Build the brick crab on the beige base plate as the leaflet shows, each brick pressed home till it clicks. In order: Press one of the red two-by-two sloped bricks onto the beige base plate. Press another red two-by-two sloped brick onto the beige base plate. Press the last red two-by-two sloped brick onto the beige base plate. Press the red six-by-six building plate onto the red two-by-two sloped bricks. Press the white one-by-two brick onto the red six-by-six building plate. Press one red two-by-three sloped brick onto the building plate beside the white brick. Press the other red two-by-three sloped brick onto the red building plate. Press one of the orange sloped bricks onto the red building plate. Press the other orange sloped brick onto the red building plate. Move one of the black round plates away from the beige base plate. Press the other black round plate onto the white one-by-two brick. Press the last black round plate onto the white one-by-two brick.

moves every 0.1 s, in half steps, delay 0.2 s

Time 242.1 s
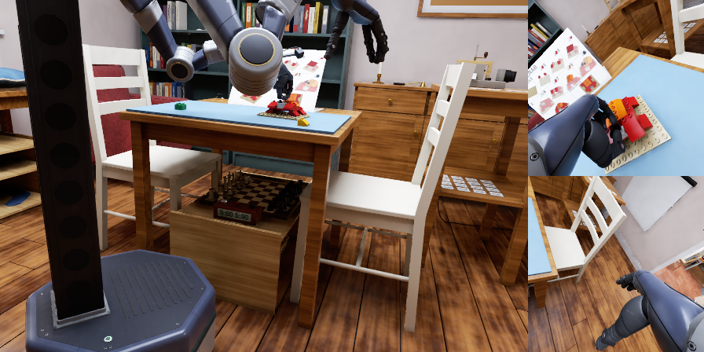C517 R552488466500600500596500528096t515488623i521606624m504606625r487607622l472604602e497495417 L523526581504600507453508412004t518467606i518441608m506455563r490458556l478458551e433499568

L494508500e496500504
L497504500
hold
hold
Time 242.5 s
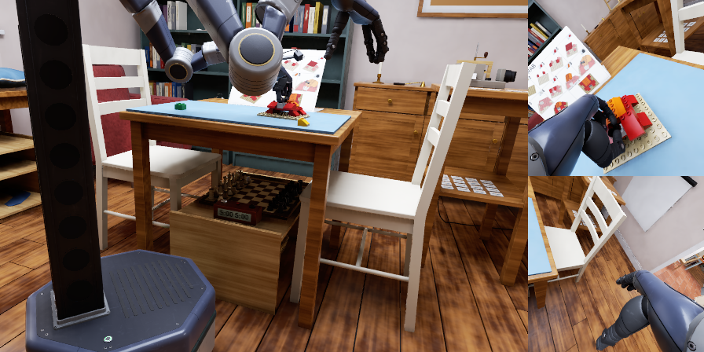C517 R552488466500600500596500528096t515488623i521606624m504606625r487607622l472604602e497495417 L522528581504600507453508412004t518467606i518441608m506455563r490458556l478458551e432499568

L499500501
L500500503
hold
hold
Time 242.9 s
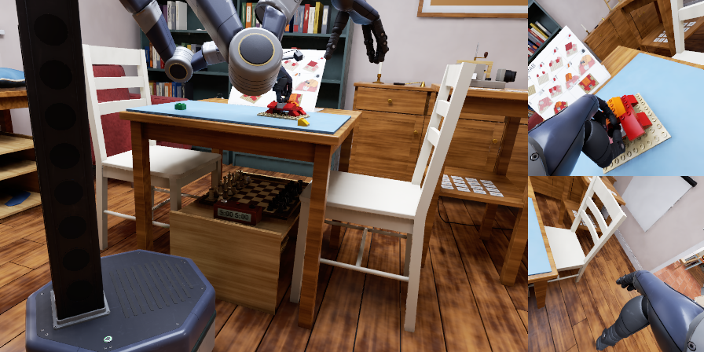C517 R552488466500600500596500528096t515488623i521606624m504606625r487607622l472604602e497495417 L523528582504600507453508412004t518467606i518441608m506455563r490458556l478458551e433499568

hold
L497504500t500491495i502512494r500499500
L497508500t500490494i503513493
L497512500t500489494i503514493
L497512500
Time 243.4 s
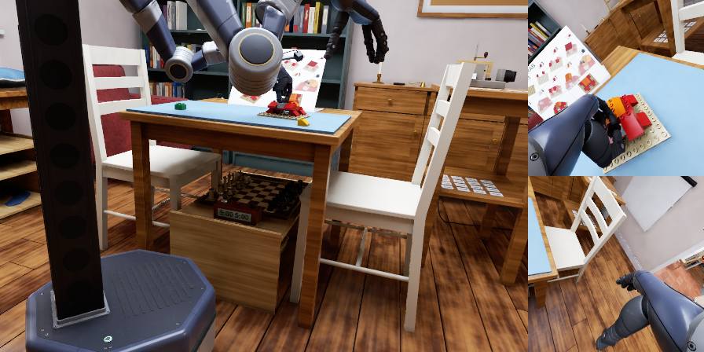C517 R552488466500600500596500528096t515488623i521606624m504606625r487607622l472604602e497495417 L523528582504600507453508412004t518467606i518441608m506455563r490458556l478458551e433499568

L497512500
L496514502
hold
hold
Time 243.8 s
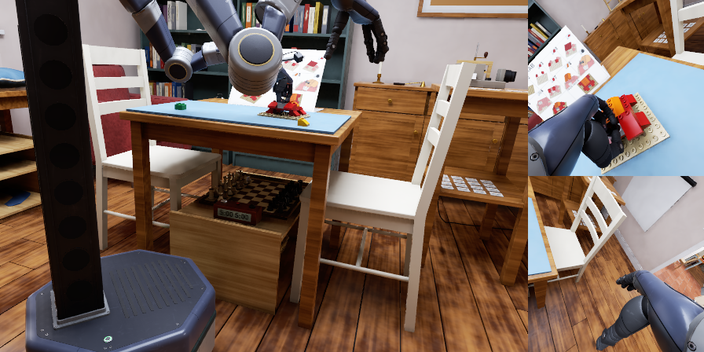C517 R552488466500600500596500528096t515488623i521606624m504606625r487607622l472604602e497495417 L523529581505600507452508412003t516466606i518441609m506455563r490457556l478458551e432499568

hold
L496506502t501495497i501508496
L496500502t499500500i500501500
L496496502t500502500i500499500
L496492502t500504501i500497500
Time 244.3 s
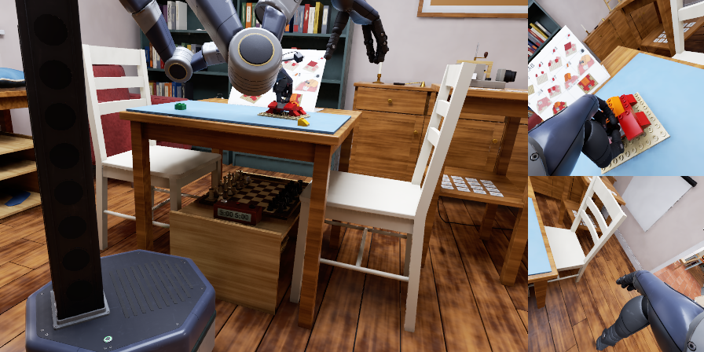C517 R552488466500600500596500528096t515488623i521606624m504606625r487607622l472604602e497495417 L523529582504600507452508412003t516466606i518441609m506455563r490457556l478458551e432499568

L496478502t500504500i500496499
L497462500t500506500i499492499m500501503r500501502l500501501
L497462500t500503500i499494499m500501506r500503503l500500503
L493468502t501501500i499497499r500502506l500501504
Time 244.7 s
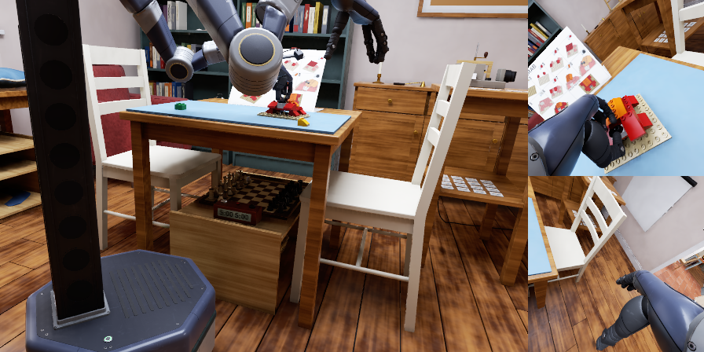C517 R552488466500600500596500528096t515488623i521606624m504606625r487607622l472604602e497495417 L523526582504600507453508412009t516470606i518438609m506455563r490457556l478458551e433499568

L478464510m500500506r500501504l501503504
L457454521m500500506r500500503l501502505
L432450533r500500502e461508522
L416450543m500500503r500500502e450512522
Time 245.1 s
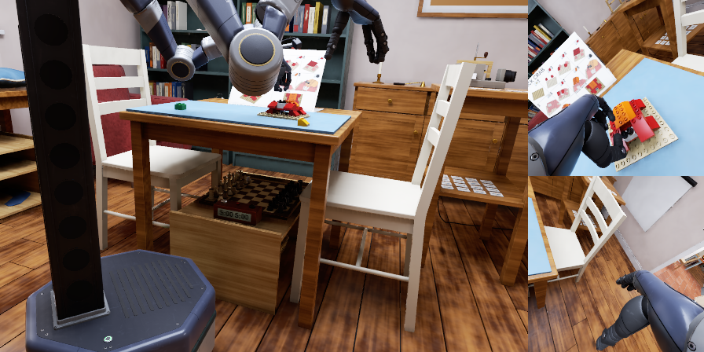C517 R552488466500600500596500528096t515488623i521606624m504606625r487607622l472604602e497495417 L518516584504600507453508412013t517473606i517433608m506456571r490460562l479461556e432498570

L407450546r500500502l500500502e447514517
L409452544r500500502e450512514
L421458539r500500502
L436466532
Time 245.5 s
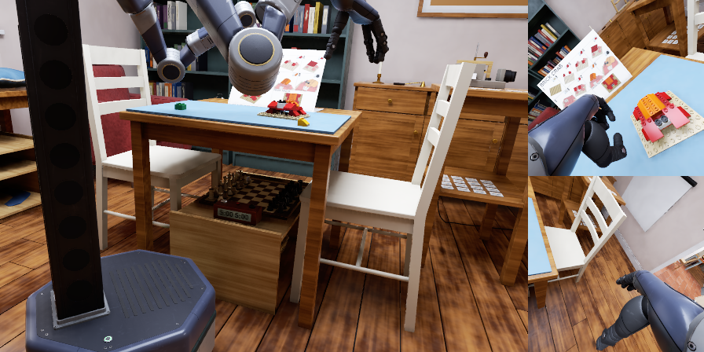C517 R552488466500600500596500528096t515488623i521606624m504606625r487607622l472604602e497495417 L502506592504600507453508412013t517472606i517433608m506457574r490460564l479461559e423500573

L456478522
L474486514
L486492506
hold
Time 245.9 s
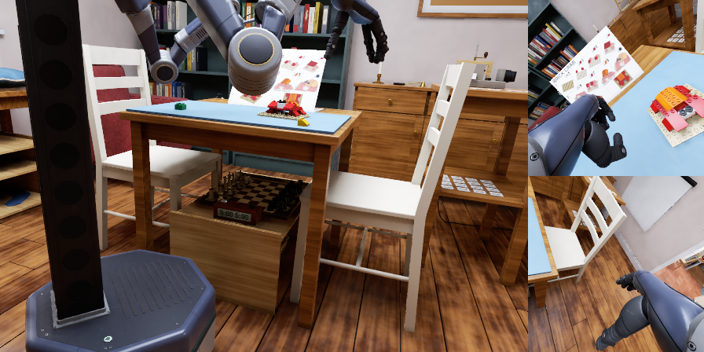C517 R552488466500600500596500528096t515488623i521606624m504606625r487607622l472604602e497495417 L489500598504600507453508412013t517472606i517433608m506457574r490460566l479461560e416502575

hold
hold
hold
L499500499
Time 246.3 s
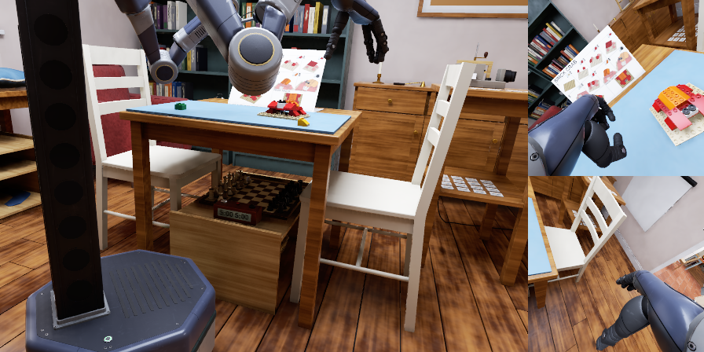C517 R552488466500600500596500528096t515488623i521606624m504606625r487607622l472604602e497495417 L489499599504600507453508412013t517472606i517433608m506457574r490460566l479461560e415502575

hold
hold
hold
hold
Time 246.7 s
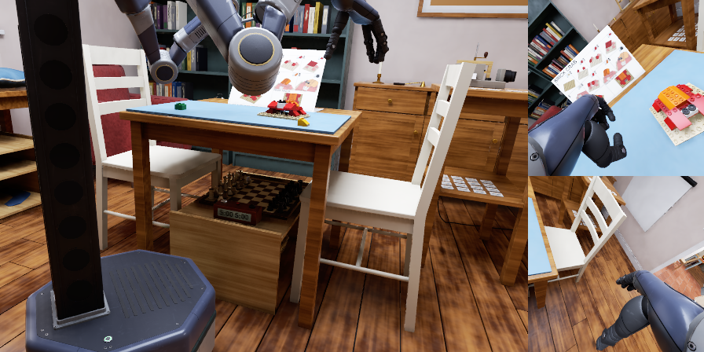C517 R552488466500600500596500528096t515488623i521606624m504606625r487607622l472604602e497495417 L489500599504600507453508412013t517472606i517433608m506457574r490460566l479461560e415502575

hold
hold
hold
hold
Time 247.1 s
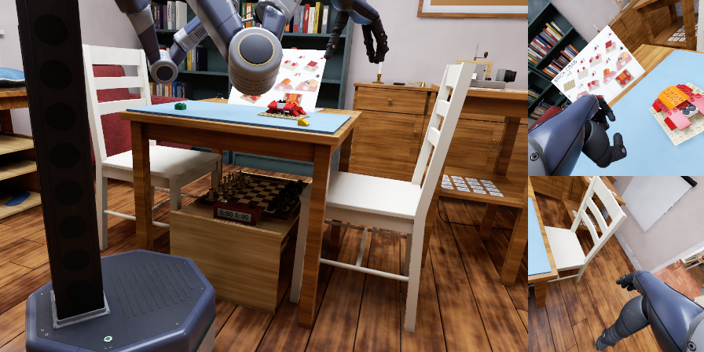C517 R552488466500600500596500528096t515488623i521606624m504606625r487607622l472604602e497495417 L489500599504600507453508412013t517472606i517433608m506457574r490460566l479461560e415502575

done
